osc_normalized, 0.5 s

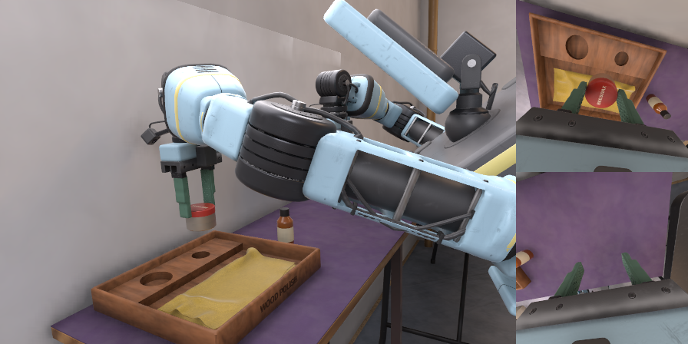R 437 -310 152, 0 0 -100, -25 -97 0, 70. L 629 118 144, -2 -1 -100, -25 -97 1, 54. Base. Camera 289 733 327, 33 -93 -18, -94 -32 -6

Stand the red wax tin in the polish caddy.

[0.000, 0.000, 0.000, 0.000, 0.000, 0.000, -0.27, 0.376, 0.335, -0.124, 0.000, 0.000, 0.000, 0.19, 0.000, 0.000, 0.000]
